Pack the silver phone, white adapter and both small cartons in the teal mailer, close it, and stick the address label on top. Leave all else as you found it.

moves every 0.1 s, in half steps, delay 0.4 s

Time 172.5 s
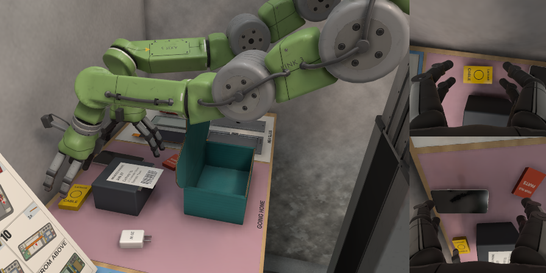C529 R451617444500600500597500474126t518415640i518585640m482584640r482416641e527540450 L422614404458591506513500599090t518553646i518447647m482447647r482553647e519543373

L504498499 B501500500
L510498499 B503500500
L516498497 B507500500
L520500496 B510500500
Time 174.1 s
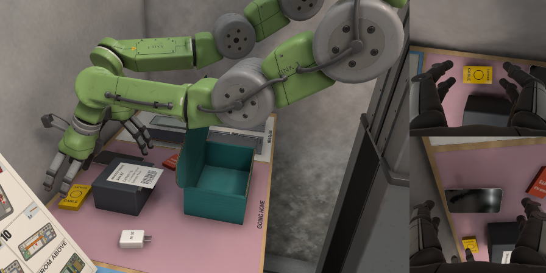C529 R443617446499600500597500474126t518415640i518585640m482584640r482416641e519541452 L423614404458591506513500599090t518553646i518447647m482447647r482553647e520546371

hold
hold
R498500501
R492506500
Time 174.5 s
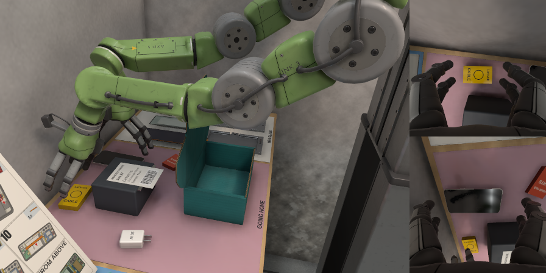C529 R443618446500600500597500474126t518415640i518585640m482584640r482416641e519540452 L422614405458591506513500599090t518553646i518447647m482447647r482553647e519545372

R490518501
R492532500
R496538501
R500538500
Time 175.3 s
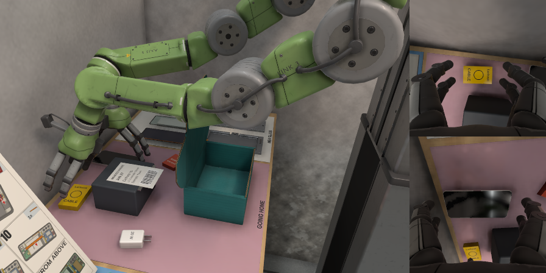C529 R440626446500600500597500474126t518415640i518585640m482584640r482416641e514538452 L422614404458591506513500599090t518553646i518447647m482447647r482553647e519545372

R502504499
hold
hold
hold
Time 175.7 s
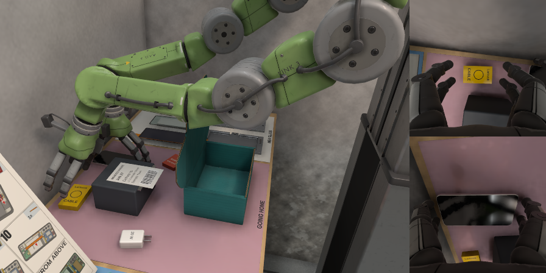C529 R440631446500600500597500474126t518415640i518585640m482585640r482416641e512537451 L423614404458591506513500599090t518553646i518447647m482447647r482553647e520545372

Ri500499501
hold
R504498501
hold
R504500501i500499500
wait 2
Rt500503502i500497502m500497502r500503502
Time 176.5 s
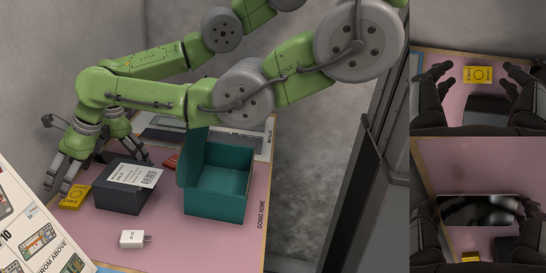C529 R440631446500600500597500474126t518415640i518585641m482585640r482416641e512537451 L423614404458591506513500599090t518553646i518447647m482447647r482553647e520545372

Rt500509505i500492505m500492505r500509505
Rt500504502i500498501m500498501r500502501
Rt500504501i500493503m500492503r500507503
Rt500504501i500491503m500491503r500508503
Rm500491504
Ri500493503m500494503
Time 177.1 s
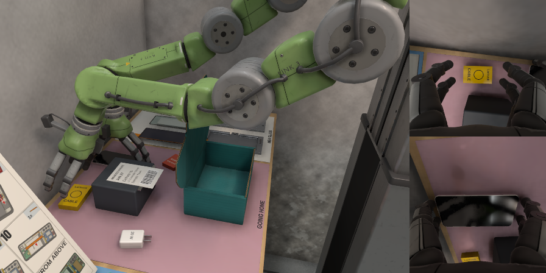C529 R440631446500600500597500474126t518420643i518583642m482583642r482419643e511537452 L423614404458591506513500599090t518553646i518447647m482447647r482553647e519545372

R504498501
R504492501
R502478501i500494503m500494503
R502464499t500503502i500493503m500493503r500508503
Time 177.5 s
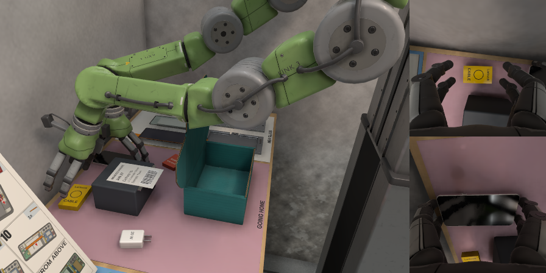C529 R440631446500600500597500474126t518422643i518580642m482580643r482422644e511537452 L423614404458591506513500599090t518553646i518447647m482447647r482553647e519545372

R502450499t500504502i500492503m500492503r500510504
R504444499t500506502i500491503m500491503r500512504
R502454499t500506502i500490503m500490503
R502468501r500512504
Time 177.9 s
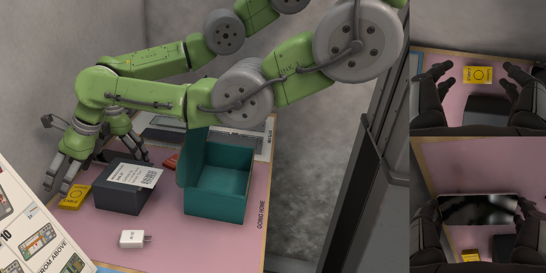C529 R441626446500600500597500474126t518422644i518578643m482578644r482422644e514539452 L422614405458591506513500599090t518553646i518447647m482447647r482553647e520546372

R502484501i500490504m500490504
hold
R502498499
hold
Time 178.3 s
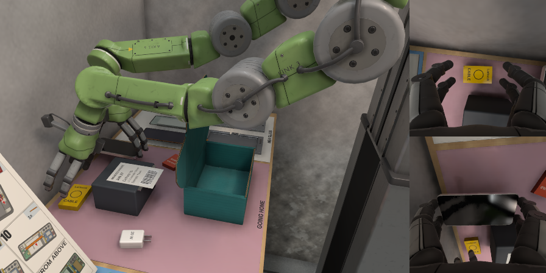C529 R441617446499600500597501474126t518423644i518578643m482578643r482423644e517539452 L423614404458591506513500599090t518553646i518447647m482447647r482553647e520545372

R504496501
R517494509
R534492521501500502500
R558488539499498504500
R577484554500494506500
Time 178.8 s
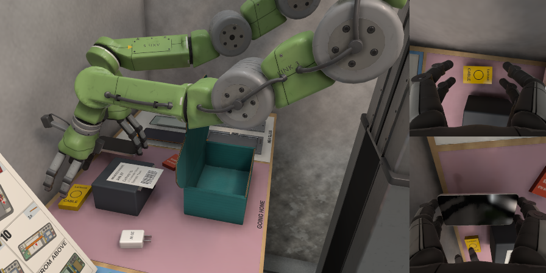C529 R441617446500600500597500474126t518423644i518578643m482578644r482423644e517539452 L422614405458591506513500599090t518553646i518447647m482447647r482553647e520545372

R590482560500492506500
R595480563501492504500
R597480562501492502500
R598480562502492499500
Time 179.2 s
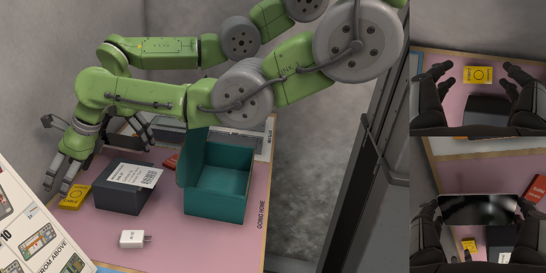C529 R449615452497600500597503475126t518423644i518578643m482578644r482423644e531546455 L422614404458591506513500599090t518553646i518447647m482447647r482553647e520546371

R599480557503494497500
R601478551502500493500
R603478537503512491500
R608478524505528490500
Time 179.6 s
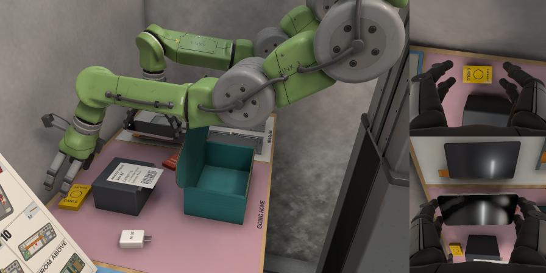C529 R472611467493600500598506482126t518423644i518578643m482578644r482423644e553550458 L423614405458591506513500599090t518553646i518447647m482447647r482553647e519545372

R608480505508546491500t500505502r500513505
R607484486508562491500
R594490465505574494500
R582496448501582498500
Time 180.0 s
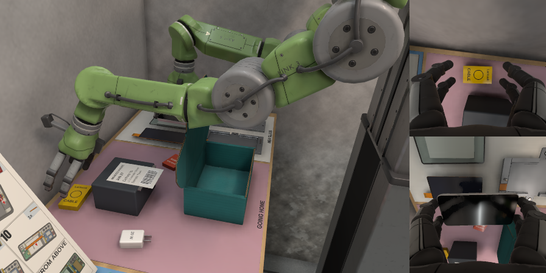C529 R491607475497600501597503477126t518423644i518578643m482578644r482423644e570550456 L423614405458591506513500599090t518553646i518447647m482447647r482553647e519545372

R565502432497584503500
R550504416494582506500
R532504400494574506500
R517502392495566506500
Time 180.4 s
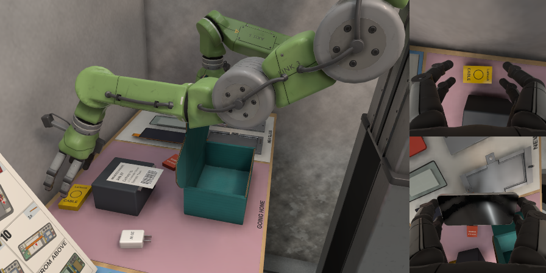C529 R512603471502600505576502435126t518423644i518578643m482578644r482423644e588548453 L423614405458591506513500599090t518553646i518447647m482447647r482553647e519545372

R503500386497558505500
R489500382499550504500
R477504384498542501500
R472508389497538497500
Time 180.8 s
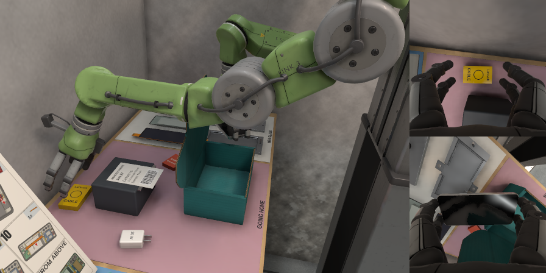C529 R521604453499600502528502404126t518423644i518578643m482578644r482423644e597549460 L423614405458591506513500599090t518553646i518447647m482447647r482553647e519545372

R472522408495532497500
R477536432495524497500
R488554460495512497500
R495566483
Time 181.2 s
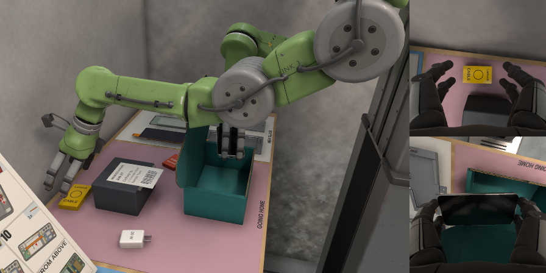C529 R518605429498600503492503400126t518423644i518578643m482578644r482423644e583554464 L423614405458591505513500599090t518553646i518447647m482447647r482553647e519545372

R501570496498502501500
R502564499
R500550500
R500538500
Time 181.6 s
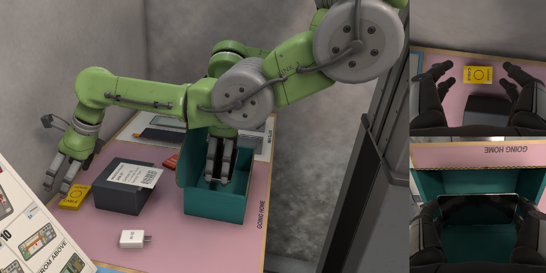C529 R514614417501600501478501402126t518423644i518578643m482578644r482423644e576558460 L423614404458591506513500599090t518553646i518447647m482447647r482553647e519545372

R501522498
R502512499
hold
hold
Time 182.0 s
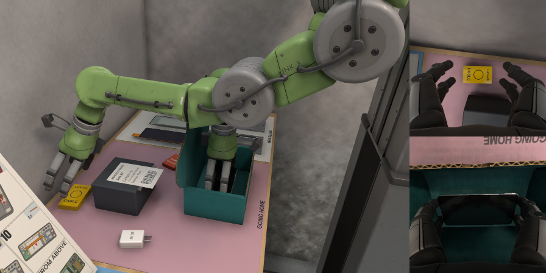C529 R513626416500600501477501403126t518423644i518578643m482578644r482423644e576559460 L423614405458591506513500599090t518553646i518447647m482447647r482553647e519545372

hold
hold
hold
hold
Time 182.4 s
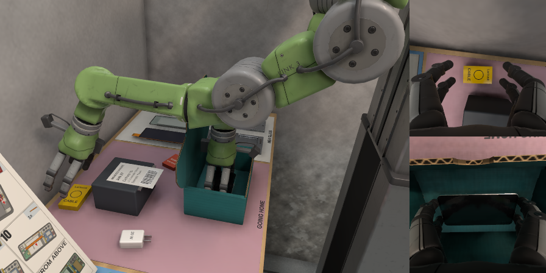C529 R513629416500600500477500403126t518423644i518578643m482578644r482423644e576559460 L423614405458591506513500599090t518553646i518447647m482447647r482553647e519545372

R501500498
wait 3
Rt500502501i500495502m500495502r500507503
Rt500501500i500500501m500500501r500500501
Rt500499499i500501499m500501499r500499499
Rt500498499i500501499m500501499r500499499
Rt500497499i500502498m500502498r500498498
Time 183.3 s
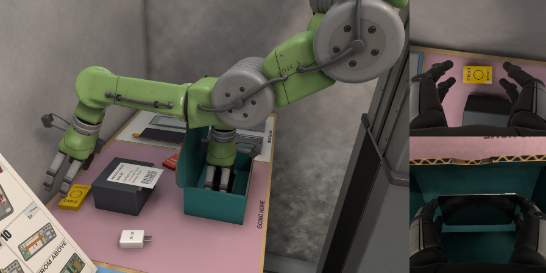C529 R513629416500600500477500403126t518422644i518580643m482579644r482422644e576559460 L423614405458591506513500599090t518553646i518447647m482447647r482553647e519545372

Rt500497498i500503498m500503498r500497498
Rt500493496i500507496m500507496r500494496
Rt500494496m500505497r500494496
Ri500503498
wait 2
Ri500501500m500501500r500499500
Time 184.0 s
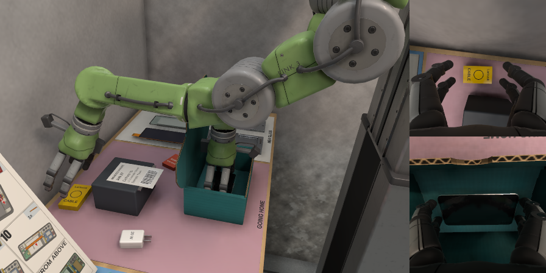C529 R513629416500600500477500403126t518416640i518584640m482584640r482417641e576559460 L423614405458591506513500599090t518553646i518447647m482447647r482553647e519545372

R501494502
R501486502
R502468499
R502446499
R502424499
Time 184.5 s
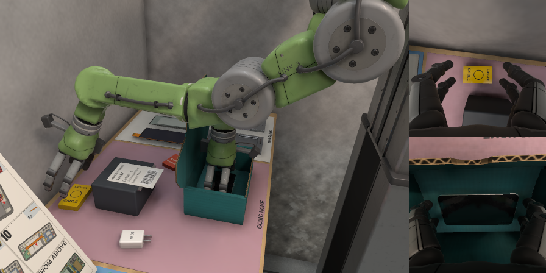C529 R513629416500600500477500403126t518413638i518587639m482587639r482413639e576559460 L423614405458591506513500599090t518553646i518447647m482447647r482553647e519545372

R502410501499500502500
R502400506496500507500
R502394514492500515500
R503392522488502522500
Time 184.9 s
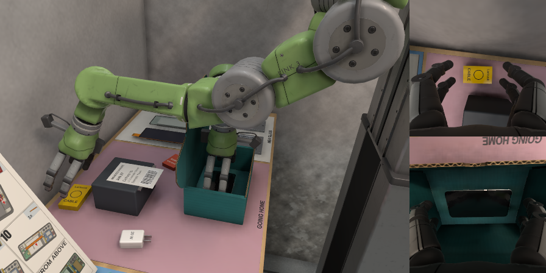C529 R513618416500600500477500403126t518413638i518587639m482587639r482413639e576558461 L423614405458591506513500599090t518553646i518447647m482447647r482553647e519545372

R503390530486502529500e553476530
R500390534486500529500e553472523 Le498498501
R495390537486502529500
R483394541487504527500
